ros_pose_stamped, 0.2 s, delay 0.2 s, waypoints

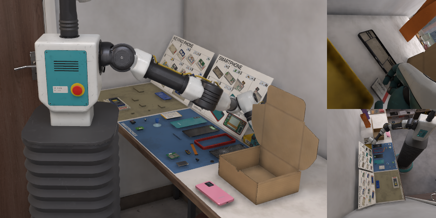R 139 -736 15, -12 14 -98, -76 -65 0, 22, tips 17 21 107, 17 73 107, 6 44 75, -10 40 66, -22 39 60. Base. Camera -1699 -310 956, 93 -1 -38, -1 -100 1
pose: {position: {x: 0.1389, y: -0.7358, z: 0.0148}, orientation: {x: -0.906, y: 0.414, z: 0.083, w: 0.039}}
gripper: {position: 0.0225}
thumb: {thumb_x: 0.0165, thumb_y: 0.0207, thumb_z: 0.1065}
index: {index_x: 0.0165, index_y: 0.0728, index_z: 0.1074}
middle: {middle_x: 0.0063, middle_y: 0.0436, middle_z: 0.0748}
ring: {ring_x: -0.0098, ring_y: 0.0402, ring_z: 0.0665}
little: {little_x: -0.0216, little_y: 0.0390, little_z: 0.0601}
base: {forward: 0.0000, left: 0.0000, turn_left: 0.000}

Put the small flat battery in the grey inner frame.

pose: {position: {x: 0.1229, y: -0.7397, z: 0.0088}, orientation: {x: -0.876, y: 0.470, z: 0.099, w: 0.054}}
thumb: {thumb_x: 0.0160, thumb_y: 0.0199, thumb_z: 0.1071}
index: {index_x: 0.0163, index_y: 0.0737, index_z: 0.1076}
middle: {middle_x: 0.0061, middle_y: 0.0436, middle_z: 0.0752}
ring: {ring_x: -0.0099, ring_y: 0.0401, ring_z: 0.0669}
little: {little_x: -0.0213, little_y: 0.0382, little_z: 0.0595}
base: {forward: -0.0002, left: -0.0003, turn_left: 0.000}
